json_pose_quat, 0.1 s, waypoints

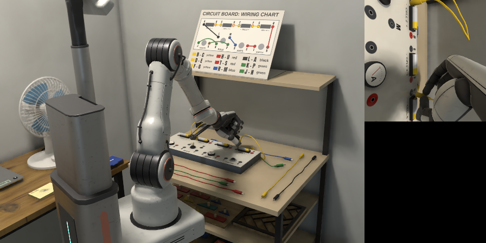R 652 188 815, 53 -47 -71, 66 75 0, 0, tips 25 52 155, 26 78 157, 10 64 90, -14 61 80, -31 59 73. Camera -537 -967 1519, 56 75 -34, 79 -61 -5
{"arm": {"position": [0.652, 0.188, 0.815], "rotation": [0.357, 0.328, 0.864, -0.136], "gripper": 0.000, "thumb": [0.025, 0.052, 0.155], "index": [0.026, 0.078, 0.157], "middle": [0.010, 0.064, 0.090], "ring": [-0.014, 0.061, 0.080], "little": [-0.031, 0.059, 0.073]}}

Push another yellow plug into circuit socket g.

{"arm": {"position": [0.651, 0.189, 0.814], "thumb": [0.026, 0.058, 0.152], "index": [0.027, 0.073, 0.155], "ring": [-0.015, 0.061, 0.080]}}
